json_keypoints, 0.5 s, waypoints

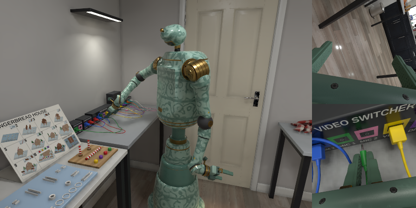R 423 -509 893, 49 -40 -77, -64 -77 0, 11. L -166 320 691, -90 31 -32, -2 69 72, 110. Base. Camera 638 1128 1437, -37 -89 -26, -93 38 1
{"right": {"points": [364.2, -461.0, 985.7, 433.1, -497.6, 893.3, 413.6, -521.2, 893.2]}, "left": {"points": [-58.1, 283.2, 729.2, -166.8, 365.3, 737.9, -164.6, 275.2, 644.3]}, "base": [0.0, 0.0, 0.000]}

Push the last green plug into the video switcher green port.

{"right": {"points": [381.9, -439.4, 996.3, 447.8, -479.6, 903.9, 435.2, -495.2, 903.8]}, "left": {"points": [-58.3, 283.2, 729.2, -166.9, 365.3, 737.9, -164.7, 275.2, 644.2]}, "base": [-0.1, 0.0, 0.000]}
